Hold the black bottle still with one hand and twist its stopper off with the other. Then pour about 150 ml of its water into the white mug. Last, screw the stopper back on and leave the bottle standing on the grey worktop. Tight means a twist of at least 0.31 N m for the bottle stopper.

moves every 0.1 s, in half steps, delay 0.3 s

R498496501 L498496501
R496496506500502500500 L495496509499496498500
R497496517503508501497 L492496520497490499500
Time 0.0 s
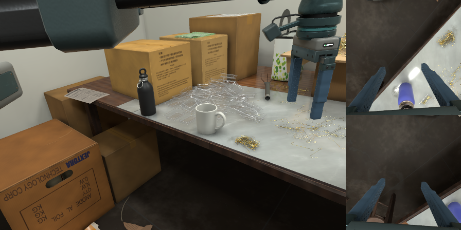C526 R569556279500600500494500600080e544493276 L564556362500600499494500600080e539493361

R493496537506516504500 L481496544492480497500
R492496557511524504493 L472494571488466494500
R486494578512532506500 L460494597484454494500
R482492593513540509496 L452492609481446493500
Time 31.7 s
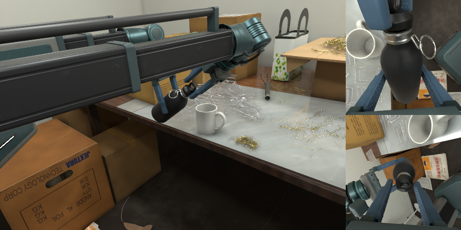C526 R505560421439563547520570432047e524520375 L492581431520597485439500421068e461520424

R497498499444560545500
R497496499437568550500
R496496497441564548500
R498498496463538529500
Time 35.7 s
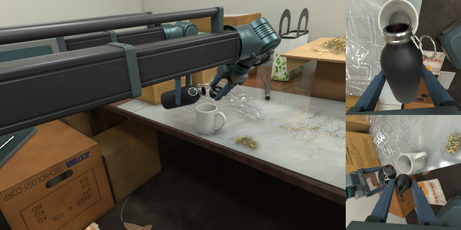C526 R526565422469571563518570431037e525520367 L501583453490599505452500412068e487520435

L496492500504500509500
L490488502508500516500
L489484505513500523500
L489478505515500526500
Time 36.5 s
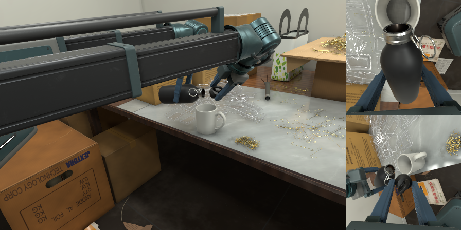C526 R526565422469571563518570431037e525520367 L499579454469594517452500412068e497520430

L498490496503500505500
L498492496502500504500
L499492498502500504500
L499490498502500504500
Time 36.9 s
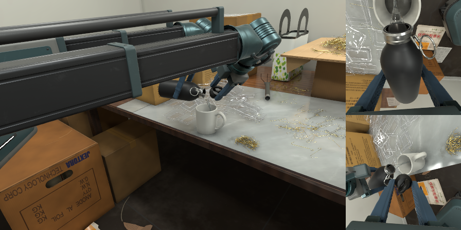C526 R526565422469571563518570431037e525520367 L499576454460589522452500412068e502520428

L499490498502500504500
L498490496504500503500
L498490496504500503500
L499490498502500504500
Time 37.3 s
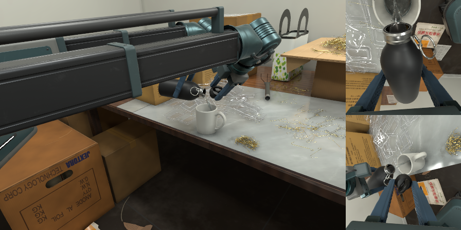C526 R526565422469571563518570431037e525520367 L499575454458588523452500412068e504520427

L499490498502500504500
L499490498502500504500
hold
L499492498501500502500
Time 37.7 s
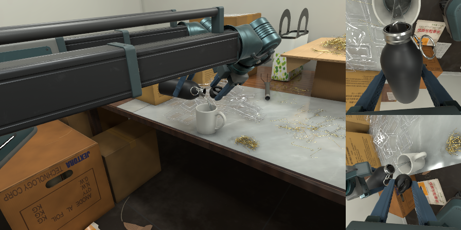C526 R526565422469571563518570431037e525520367 L499574454455586524452500412068e505520427

hold
hold
hold
hold
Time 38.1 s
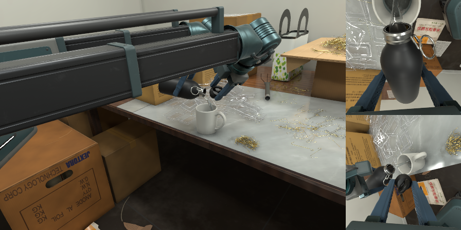C526 R526565422469571563518570431037e525520367 L499574454454585525452500412068e506520426

hold
hold
L496492497503500501500
hold
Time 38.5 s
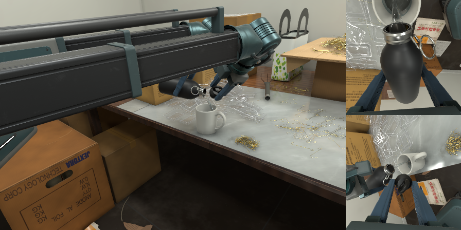C526 R526565422469571563518570431037e525520367 L499574454454585525452500412068e506520426

L498492496501500502500
L499494498
hold
hold
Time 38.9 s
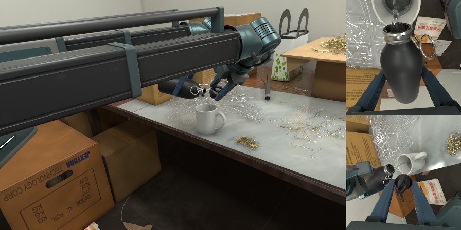C526 R526565422469571563518570431037e525520367 L499573454453584526452500412068e506520426

hold
hold
hold
hold
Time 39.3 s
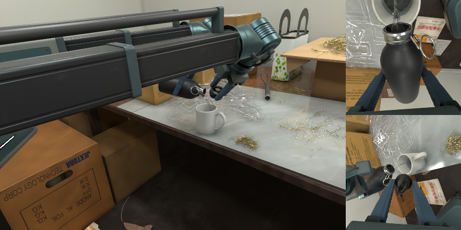C526 R526565422469571563518570431037e525520367 L499573454453584526452500412068e507520426

hold
hold
hold
hold
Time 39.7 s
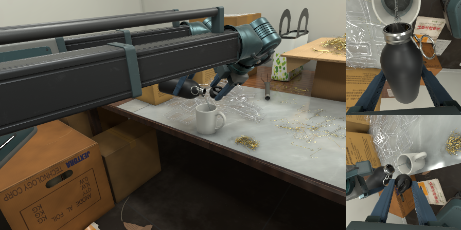C526 R526565422469571563518570431037e525520367 L499573454453584526452500412068e507520426

hold
hold
hold
L499498498499500498500
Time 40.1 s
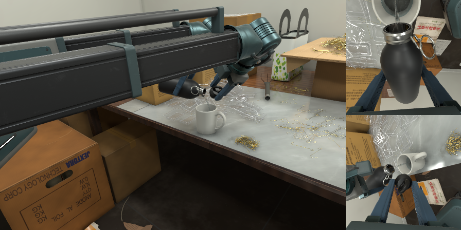C526 R526565422469571563518570431037e525520367 L499573454453584526452500412068e507520426

L499510498495500489500
L497520499490500478500
L496524497485500474500
L498522496485500474500
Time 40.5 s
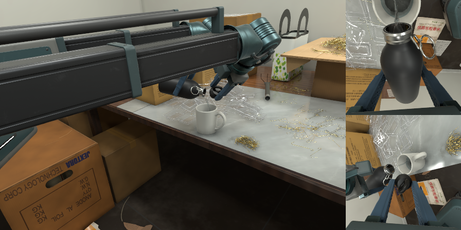C526 R526565422469571563518570431037e525520367 L499575454456586524452500412068e505520427

L501516497486500476500
L501514497486500476500
L502510495485500474500
R496496497 L501506493487500473500
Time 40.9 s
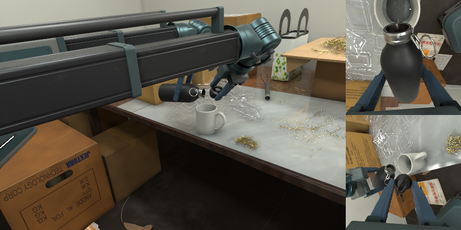C526 R526565422469571563518570431037e525520367 L499580454474595514452500412068e495520431

R492494497502498504500 L499502485488502475500
R485492496501494506500 L492500475487504477500
R472488493500488513500 L484496452486510476500
R462482489498484519500 L473494433486514476500
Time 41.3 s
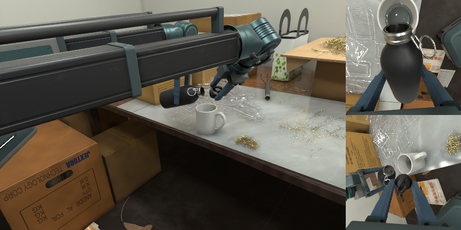C526 R526565422469571563518570431037e525520367 L500583453491599505452500412068e487520435

R456478486500480522500 L468490424488514479500
R450474484500478522500 L470490428489514485500
R451474486499476521500 L475490443490512489500
R453478489498478519500 L484492461493508490500
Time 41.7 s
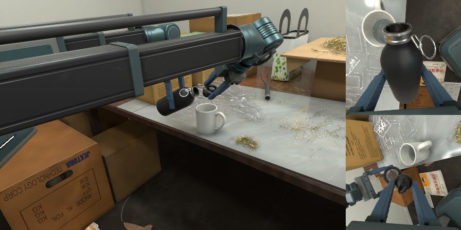C526 R518562420453566558517571432037e528520369 L495583440511599494444500417068e469520428

R465486497 L492492479495504494500
R481496502499496503500
hold
hold
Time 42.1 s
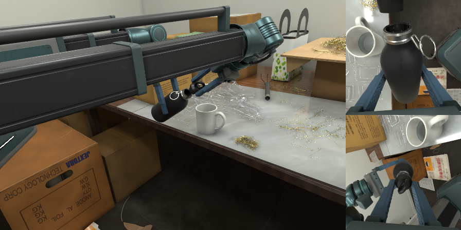C526 R509558418438560549517572433037e528520372 L492582431517598487439500421068e462520423

hold
hold
hold
R496500500500500500500 L497496499499500498500
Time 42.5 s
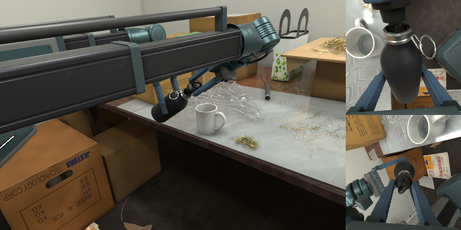C526 R508559419437561549518572433037e528520373 L492581431517598487439500421068e462520423

R494500501499500498500 L499494498
R490500502 L499494498499500498500
R490500502501500497500 L498494496499500498500
R491502504501500497500 L498494496499500498500
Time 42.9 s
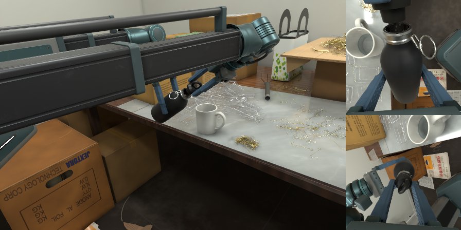C526 R508559419437561548518572433037e528520373 L492582431518597486439500421068e462520424

R489502505499498498500 L499494498499500498500
R489502505499498498500 L499494498499500498500
R490500502499500498500
R488500503 L502492495498500496500
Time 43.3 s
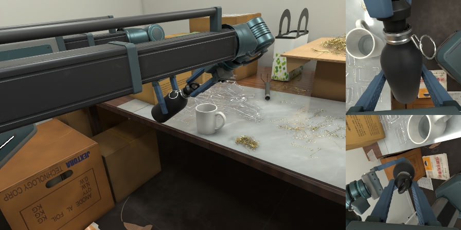C526 R506560420439563548520571432037e525520375 L492581431519597485439500421068e461520424

R488502503
R499496498500500500500 L499494498500500500500
R498498496 L503494496499500498500
L500494496
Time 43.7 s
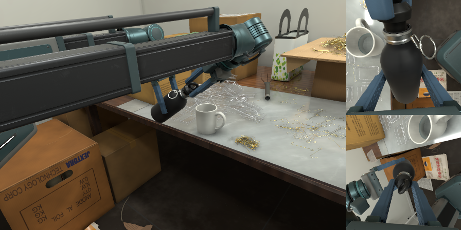C526 R506560421439563548520571433037e524520374 L491581432519597485439500420068e461520424

L498494496
hold
hold
R497498499500498500500
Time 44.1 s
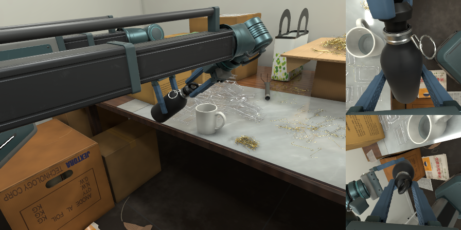C526 R506560420439563548520571432037e524520374 L492581431519597485439500420068e461520424

R499496498498498501500 L505492496499502498500
R500496496 L506494495
R497496495499498503500 L505494496499502498500
hold
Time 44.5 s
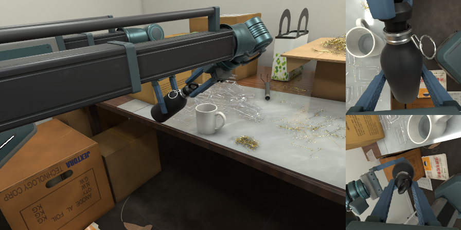C526 R506560420439563547521570432037e525520375 L492581431519597485439500421068e461520424

R492498502500498500500 L501494497498500496500
R490500502
R488502503499500498500
R486502504 L503492496497500495500
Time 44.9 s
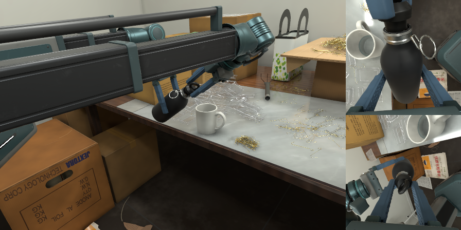C526 R507560420438563547520570432037e526520375 L492581431519597485438500421068e461520424

R486502507499498498500 L504492494
R486500507
R499494498500500500500 L499494498500500500500
hold
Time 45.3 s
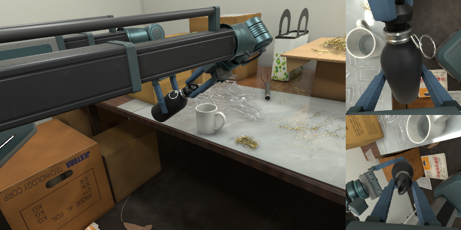C526 R506561420439564546521570432037e524520375 L492581432519597486439500421068e461520424

R499494498
hold
hold
hold
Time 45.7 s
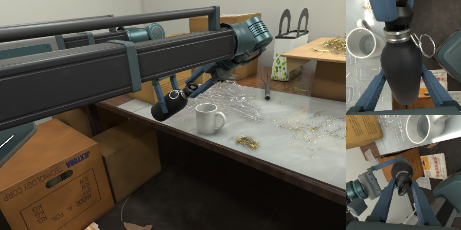C526 R506560420439564546521570431037e525520375 L492581432519597485439500421068e461520424

R498496496501498502500 L498496496
R497494495499496503500 L499496494
R497492495498496505500 L499494494499500498500
R497490499498494505500 L500492496496500497500
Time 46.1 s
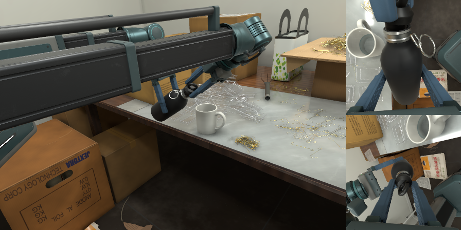C526 R506560420439564546522570432037e525520375 L492581432519597485439500421068e461520424

R498490501498494505500 L499492498496500495500
R498490501499494507500 L499492498497500495500
R497490499498494505500 L498492496497500495500
R497490499498494505500 L498492496
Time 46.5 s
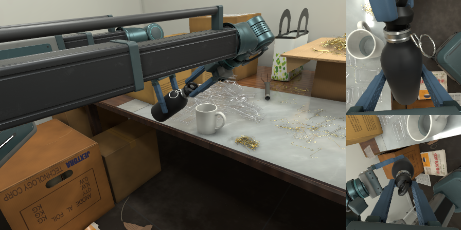C526 R506559420434563542522569431037e527520378 L493580431521596483439500421068e460520425

R497492499500496504500 L499492498498502496500
R497494499501496502500
hold
hold
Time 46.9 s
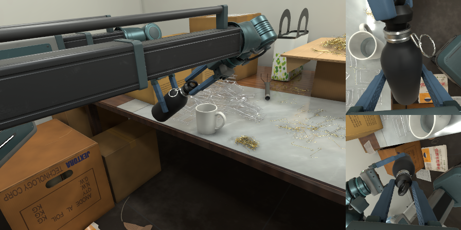C526 R506558420430561538522569431037e530520380 L493580431524595481439500421068e459520426

L499496498500500500500
hold
hold
R497496499 L496496497
